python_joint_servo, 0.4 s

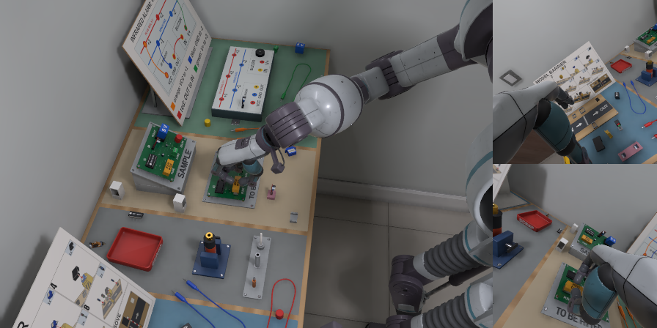R joints 42 33 -50 123 9 -88 57, 582 -65 40, 2 1 -100, 100 -2 2, 2, tips 24 41 134, 27 72 136, 9 55 79. L joints -2 47 45 134 61 -91 9, 434 517 258, 0 0 -100, -100 0 0, 119, tips 21 13 152, 30 -130 154, 6 -130 154. Torso joints 510. Base. Camera 365 715 1091, 15 -62 -77, -97 -23 0
right.servo_j([0.737, 0.575, -0.867, 2.138, 0.150, -1.537, 1.003])
right.gripper.move(0.002)
right.move_thumb(0.024, 0.041, 0.134)
right.move_index(0.027, 0.072, 0.136)
right.move_middle(0.009, 0.055, 0.079)
left.servo_j([-0.034, 0.813, 0.781, 2.339, 1.058, -1.592, 0.157])
left.gripper.move(0.119)
left.move_thumb(0.021, 0.013, 0.152)
left.move_index(0.030, -0.130, 0.154)
left.move_middle(0.006, -0.130, 0.154)
torso.move(0.510)
base.move(0.000, 0.000, 0.000)

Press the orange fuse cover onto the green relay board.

right.servo_j([0.722, 0.578, -0.848, 2.128, 0.177, -1.508, 1.015])
right.gripper.move(0.000)
right.move_thumb(0.025, 0.053, 0.128)
right.move_index(0.029, 0.060, 0.130)
